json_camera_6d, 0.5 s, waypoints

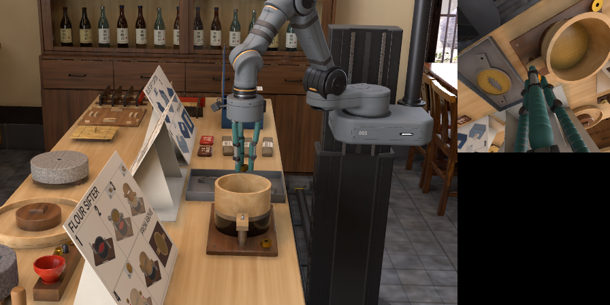R 41 36 1820, -2 95 32, 26 31 -91, 27. Base. Camera 772, 2 -95 -32
{"arm": {"position": [0.041, 0.036, 1.820], "rotation": [0.966, -0.067, 0.251, 0.259, 0.314, -0.913], "gripper": 0.027}, "base": [0.000, 0.000, 0.000]}

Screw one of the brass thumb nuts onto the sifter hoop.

{"arm": {"position": [0.040, 0.056, 1.828], "rotation": [0.966, -0.066, 0.251, 0.259, 0.314, -0.913], "gripper": 0.020}, "base": [0.000, 0.000, 0.000]}
